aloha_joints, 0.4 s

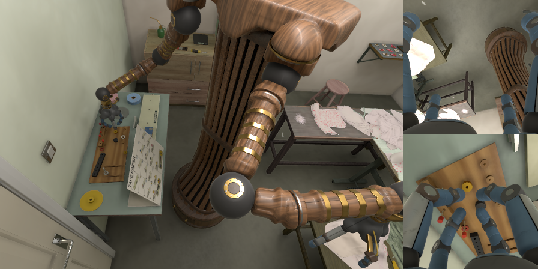R joints -69 -40 70 85 40 -74 -81, 398 -594 108, -1 1 -100, 30 95 1, 34, tips 0 -27 179, 26 0 179, 0 27 179, -26 0 179. L joints 15 83 87 125 -86 -97 21, 219 689 602, 0 0 -100, 94 -34 0, 195, tips 0 110 179, 110 0 179, 0 -110 179, -110 0 179. Torso joints 756. Base. Camera 734 451 1339, -48 -38 -79, -71 70 10
[0.253, 1.441, 1.515, 2.188, -1.497, -1.693, 0.359, 1.00, 0.000, 0.110, 0.179, 0.110, 0.000, 0.179, 0.000, -0.110, 0.179, -0.110, 0.000, 0.179, -1.213, -0.699, 1.223, 1.477, 0.693, -1.285, -1.414, 0.17, 0.000, -0.027, 0.179, 0.026, 0.000, 0.179, 0.000, 0.027, 0.179, -0.026, 0.000, 0.179, 0.756, 0.000, 0.000, 0.000]

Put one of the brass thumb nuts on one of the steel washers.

[0.254, 1.441, 1.515, 2.190, -1.496, -1.693, 0.357, 1.00, 0.000, 0.110, 0.179, 0.110, 0.000, 0.179, 0.000, -0.110, 0.179, -0.110, 0.000, 0.179, -1.248, -0.709, 1.228, 1.431, 0.710, -1.239, -1.490, 0.17, 0.000, -0.027, 0.179, 0.027, 0.000, 0.179, 0.000, 0.027, 0.179, -0.026, 0.000, 0.179, 0.756, 0.000, 0.000, 0.000]
